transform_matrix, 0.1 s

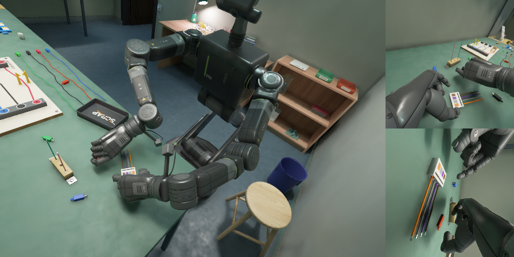R 682 -30 27, 41 -65 -64, 85 53 0, 27, tips 16 18 107, 16 76 108, 6 44 74, -10 40 66, -22 39 60. L 654 116 48, -34 -66 -67, -90 42 4, 38, tips 15 -10 124, 15 -83 126, 7 -43 74, -10 -40 66, -22 -39 60. Base. Camera 859 400 597, -65 -37 -66, -66 71 24
right matrix: -0.336 0.850 0.405 0.682 0.546 0.526 -0.652 -0.030 -0.767 0.003 -0.641 0.027; gripper: 0.027; thumb: 0.016 0.018 0.107; index: 0.016 0.076 0.108; middle: 0.006 0.044 0.074; ring: -0.010 0.040 0.066; little: -0.022 0.039 0.060
left matrix: -0.255 -0.905 -0.341 0.654 -0.622 0.423 -0.658 0.116 0.740 0.044 -0.671 0.048; gripper: 0.038; thumb: 0.015 -0.010 0.124; index: 0.015 -0.083 0.126; middle: 0.007 -0.043 0.074; ring: -0.010 -0.040 0.066; little: -0.022 -0.039 0.060
base: 0.000 0.000 0.000

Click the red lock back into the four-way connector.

right matrix: -0.336 0.850 0.405 0.682 0.547 0.526 -0.651 -0.030 -0.767 0.002 -0.642 0.027; ring: -0.010 0.041 0.066; little: -0.021 0.039 0.060
left matrix: -0.251 -0.899 -0.358 0.657 -0.622 0.433 -0.652 0.123 0.742 0.059 -0.668 0.053; thumb: 0.015 -0.011 0.124; index: 0.015 -0.084 0.125; ring: -0.010 -0.041 0.065
